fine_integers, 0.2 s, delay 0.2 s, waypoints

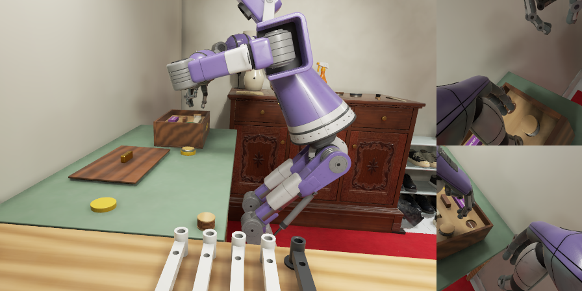R 400 -340 956, 0 1 -100, 88 47 0, 26, tips 15 26 124, 24 67 125, 6 68 125, -10 40 66. L 384 -146 895, 1 -1 -100, -94 34 -1, 44, tips 15 -17 125, 24 -76 125, 6 -76 126, -10 -41 62. Base. Camera 169 1154 1072, 8 -96 -27, -99 -9 4
39991,-34013,95590,-16202,-26847,-85,2591,1516,2634,12436,2369,6698,12535,638,6751,12521,-994,4005,6595,38402,-14644,89538,-18003,25710,-241,4423,1502,-1704,12459,2415,-7628,12546,597,-7626,12556,-979,-4145,6182,0,0,0

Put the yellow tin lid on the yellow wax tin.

40029,-34021,95639,-16131,-26921,-52,2597,1485,2606,12507,2393,6679,12574,636,6779,12563,-996,4004,6604,38597,-13242,91138,-18033,25596,-131,4504,1540,-1745,12488,2412,-7640,12544,593,-7640,12552,-982,-4085,6545,-22,7,-1
